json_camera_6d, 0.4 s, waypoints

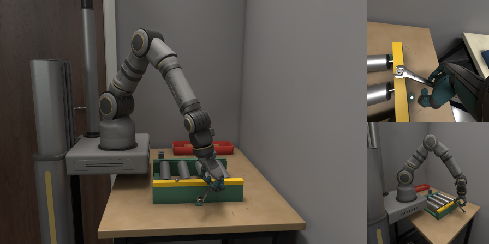R 79 200 925, -21 77 60, 65 57 -50, 12, tips 14 24 91, 14 60 92, 5 37 62. Base. Camera 465, 1 -98 -21
{"arm": {"position": [0.079, 0.200, 0.925], "rotation": [0.729, -0.287, 0.622, 0.652, 0.568, -0.502], "gripper": 0.012, "thumb": [0.014, 0.024, 0.091], "index": [0.014, 0.060, 0.092], "middle": [0.005, 0.037, 0.062]}, "base": [0.000, 0.000, 0.000]}

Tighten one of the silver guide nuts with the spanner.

{"arm": {"position": [0.059, 0.197, 0.945], "rotation": [0.915, -0.227, 0.333, 0.400, 0.614, -0.680], "gripper": 0.000, "thumb": [0.014, 0.023, 0.091], "index": [0.015, 0.048, 0.090], "middle": [0.005, 0.037, 0.062]}, "base": [0.000, 0.000, 0.000]}
